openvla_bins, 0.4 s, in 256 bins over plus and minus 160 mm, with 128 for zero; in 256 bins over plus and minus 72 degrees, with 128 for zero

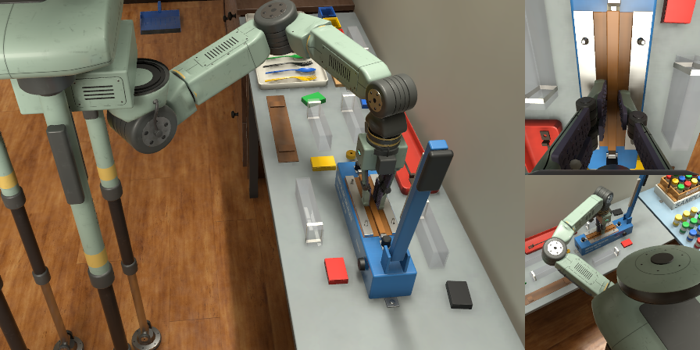R 225 45 1213, -1 76 66, -99 7 -9, 14. Base. Camera 921, 1 -76 -66

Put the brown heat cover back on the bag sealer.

128 123 124 128 128 128 56 128 128 128
